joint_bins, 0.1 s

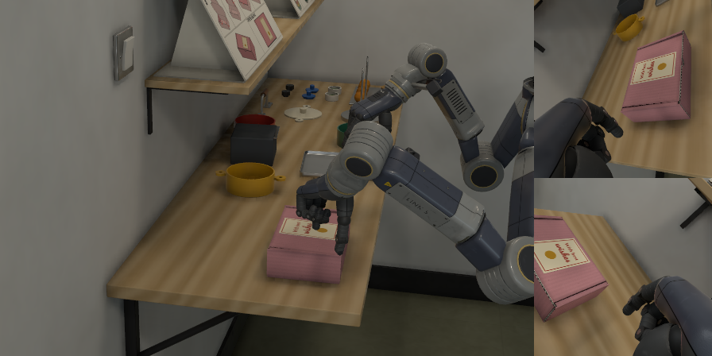R joints 1 36 -21 112 25 -99 -3, 475 -22 164, 12 9 -99, 76 63 15, 47, tips 15 5 125, 15 89 125, 6 43 74, -10 40 66, -21 39 60. L joints 81 57 -47 90 86 -100 -48, 420 412 161, 6 -6 -100, -71 70 -8, 47, tips 15 -4 124, 15 -89 125, 7 -43 74, -10 -40 66, -22 -39 60. Torso joints 510. Base. Camera 37 1744 799, 33 -87 -36, -93 -36 2

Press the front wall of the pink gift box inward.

128 129 128 127 128 128 127 124 128 128 128 128 128 128 128 128 128 128 128 128 128 128 128 128 128 128 128 128 128 128 125 128 128 128 128 128 128 128 128 128 128 128 128 128 128 128 128 128 128 128
